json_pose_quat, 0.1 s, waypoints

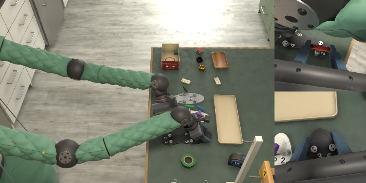R 1205 -207 16, 62 2 -79, 3 -100 0, 58. L 1034 -193 74, 16 -73 -67, -98 -22 0, 44. Camera 907 -962 1229, -1 65 -76, 100 -5 -5
{"right": {"position": [1.205, -0.207, 0.016], "rotation": [0.006, -0.945, -0.016, -0.327], "gripper": 0.058}, "left": {"position": [1.034, -0.193, 0.074], "rotation": [0.255, 0.714, -0.571, 0.316], "gripper": 0.044}}

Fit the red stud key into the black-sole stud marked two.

{"right": {"position": [1.206, -0.207, 0.016], "rotation": [0.006, -0.946, -0.011, -0.325], "gripper": 0.054}, "left": {"position": [1.034, -0.196, 0.067], "rotation": [0.256, 0.714, -0.569, 0.318], "gripper": 0.041}}
